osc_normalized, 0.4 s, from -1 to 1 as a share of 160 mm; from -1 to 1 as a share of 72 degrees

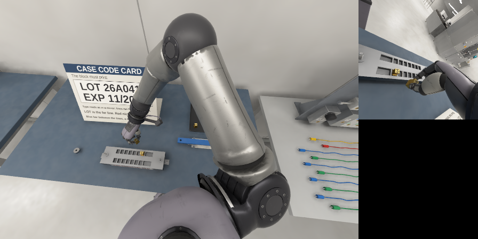R 388 56 99, 0 0 -100, -36 93 0, 2, tips 12 30 105, 13 51 105, 6 37 56, -8 35 49. Base. Head -25 59. Camera 112 -29 644, 46 -21 -86, -42 -91 0

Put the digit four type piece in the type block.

[-0.020, 0.296, -0.026, -0.001, -0.004, 0.343, 1.00, 0.007, -0.001, 0.005, 0.000, 0.000, 0.000, 0.000, 0.001, -0.007, 0.000, 0.000, 0.000, 0.000, 0.000, 0.000, 0.000, 0.000]
